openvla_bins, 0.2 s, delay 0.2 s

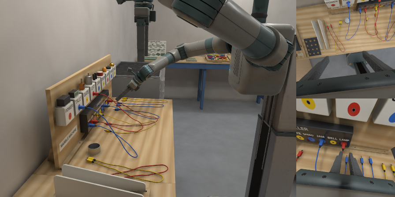R -196 -2 1557, -72 64 28, 9 -31 95, 24. L -19 -161 886, -1 95 31, 8 -31 95, 128. Base. Camera 583, 1 -95 -31

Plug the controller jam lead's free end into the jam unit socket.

125 135 130 128 128 128 47 127 128 128 128 128 128 255 128 128 128
